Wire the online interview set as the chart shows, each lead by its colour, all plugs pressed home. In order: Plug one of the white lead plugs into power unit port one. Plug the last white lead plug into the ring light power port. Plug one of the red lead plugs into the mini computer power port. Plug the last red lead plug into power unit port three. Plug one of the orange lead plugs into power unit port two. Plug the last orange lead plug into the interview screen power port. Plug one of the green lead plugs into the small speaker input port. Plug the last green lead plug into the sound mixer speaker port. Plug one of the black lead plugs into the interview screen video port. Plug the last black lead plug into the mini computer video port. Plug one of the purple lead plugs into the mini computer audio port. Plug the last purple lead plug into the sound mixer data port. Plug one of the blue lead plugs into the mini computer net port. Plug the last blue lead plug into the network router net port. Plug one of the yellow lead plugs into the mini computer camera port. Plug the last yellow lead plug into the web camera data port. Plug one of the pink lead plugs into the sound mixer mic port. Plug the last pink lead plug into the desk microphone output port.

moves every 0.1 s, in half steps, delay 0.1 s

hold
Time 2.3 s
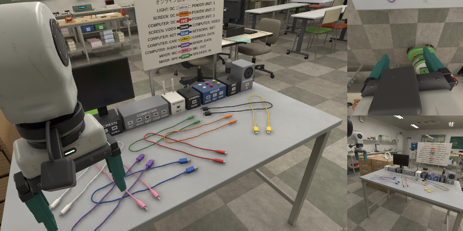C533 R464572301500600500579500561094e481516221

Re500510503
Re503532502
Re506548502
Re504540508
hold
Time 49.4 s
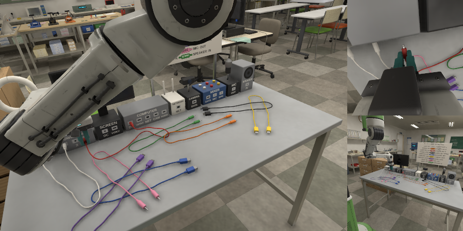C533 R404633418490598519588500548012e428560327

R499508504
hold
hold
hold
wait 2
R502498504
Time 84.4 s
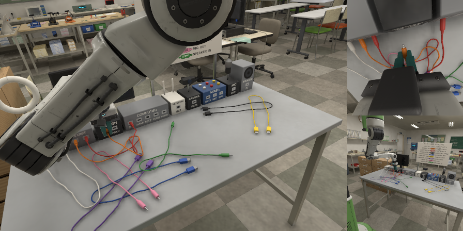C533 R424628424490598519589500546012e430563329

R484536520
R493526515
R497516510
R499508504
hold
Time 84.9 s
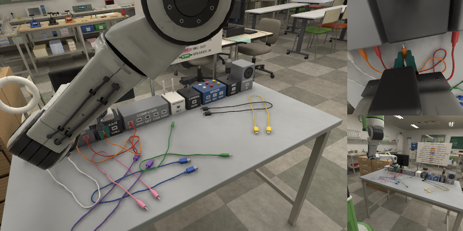C533 R420634428490598520588500548012e432565335

R500500500
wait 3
R502500504
R504500508
R507498511
R505498509
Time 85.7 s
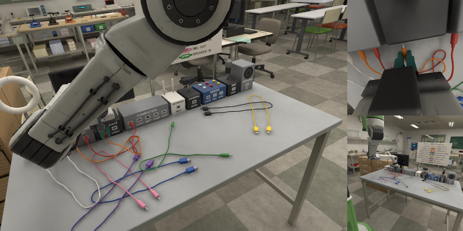C533 R421635429490597520588500548012e432565336

R501500508
R497500508
R495498509
R495498509
R495498509
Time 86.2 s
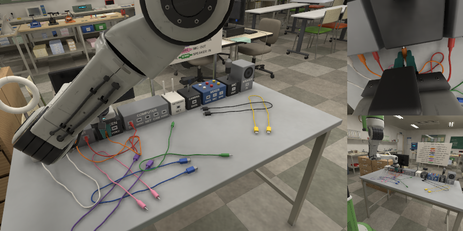C533 R421635431490598519588500548012e432565338

R495498509
R494498511
R493498512
R492498514502500501500
R490498515
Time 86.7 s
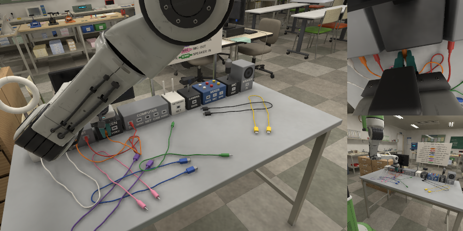C533 R420635432490598518588500548012e432564340

hold
R495500506
R496500505
R498500503
hold
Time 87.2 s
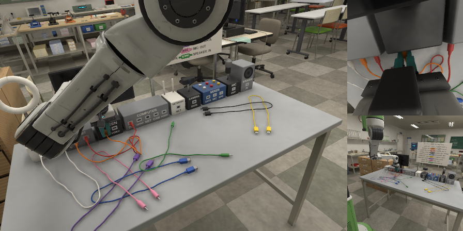C533 R420635433490598518588500548012e432564341

hold
R499498502502500501510
R500498500502500501512
hold
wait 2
R500498497
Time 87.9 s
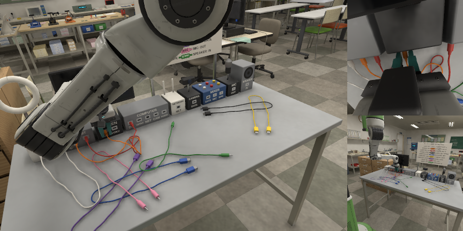C533 R420635433490598519588500548019e432564340

R505482491
R509464482e487488477
R523456455e489490450
R540460427e498500422
R551468410e509506408
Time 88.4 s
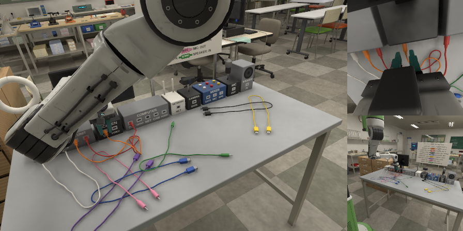C533 R422629429489597519588500548024e430563335

R552476409e515506410
R540484427e515502430
R527492453
R514498476
hold
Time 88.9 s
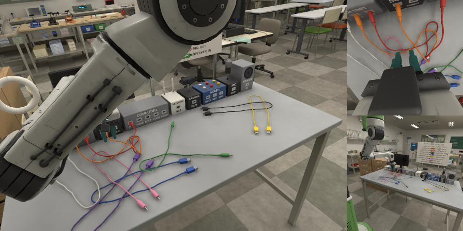C533 R433623409489597520588500548024e433564315

hold
hold
B500497500
B500490500
B500480500
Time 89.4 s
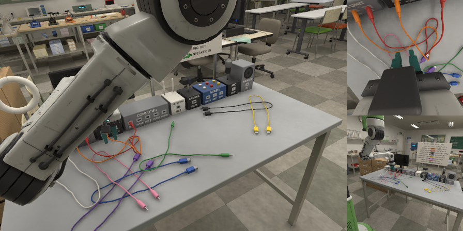C533 R434623408489598519588500548024e434564314

B500469500
B501460500
B501452500
B501446500
B501442500
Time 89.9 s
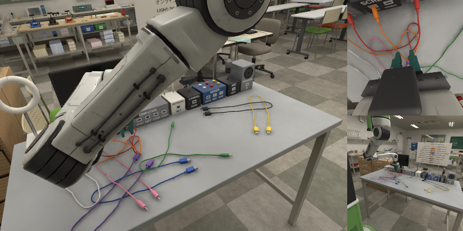C533 R450623418490598519588500548024e450564323

B501439500
B501438500
B500440500
B500445500
B501451500
